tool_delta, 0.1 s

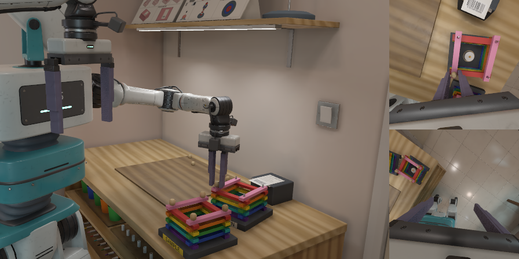R -224 166 765, 0 100 0, -49 0 -87, 128. L 88 454 1184, 0 100 0, 89 0 -45, 25. Base. Camera 572, 1 23 97, 100 -3 0

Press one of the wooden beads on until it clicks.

R500500500 L500500494500500500507
